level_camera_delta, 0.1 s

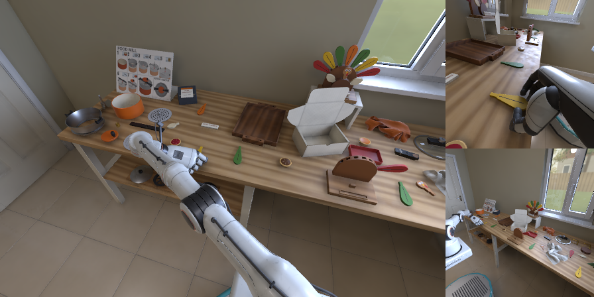R -136 774 657, 20 87 45, 95 -6 -30, 22, tips 24 36 154, 24 97 156, 9 62 105, -14 58 93, -30 55 84. Base. Camera 1599, 0 72 69, 100 0 0

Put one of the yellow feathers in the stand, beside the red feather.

R500500500500500500493t501504500i501494500m500500500r500500500l500500500 B500500500
